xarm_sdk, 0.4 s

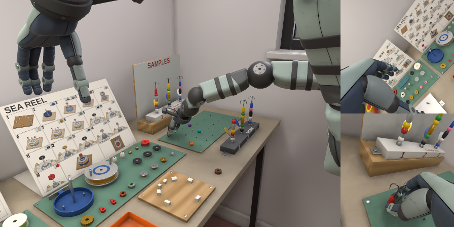R 722 -121 807, 35 24 -90, 57 -82 0, 2, tips 12 29 104, 13 50 105, 5 37 60, -8 34 52. L 435 504 1198, -1 0 -100, -100 0 1, 81, tips 13 10 103, 18 -89 104, 3 -89 105, -11 -90 102. Base. Camera 107 697 1294, 56 -75 -36, -81 -59 -3
right.set_servo_cartesian([722.1, -121.0, 807.1, 179.8, -25.2, 34.5])
right.set_gripper_position(18)
right.move_thumb(12.5, 29.0, 103.9)
right.move_index(13.3, 49.8, 105.2)
right.move_middle(4.8, 36.9, 59.5)
right.move_ring(-8.1, 33.9, 52.4)
left.set_servo_cartesian([435.5, 504.3, 1197.5, 179.5, 0.1, -90.0])
left.set_gripper_position(850)
left.move_thumb(12.6, 10.3, 103.3)
left.move_index(17.7, -89.0, 104.3)
left.move_middle(3.4, -89.5, 105.3)
left.move_ring(-10.5, -90.1, 102.1)
base.move(0.0, 0.0, 0.0)

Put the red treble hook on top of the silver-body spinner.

right.set_servo_cartesian([713.1, -124.5, 847.6, 179.8, -25.3, 34.5])
right.set_gripper_position(4)
right.move_thumb(12.8, 35.4, 101.9)
right.move_index(14.1, 43.6, 102.8)
right.move_middle(5.9, 37.0, 55.1)
right.move_ring(-8.1, 33.9, 49.3)
left.set_servo_cartesian([435.2, 504.3, 1197.6, 179.6, 0.1, -90.0])
base.move(0.1, 0.1, 0.0)
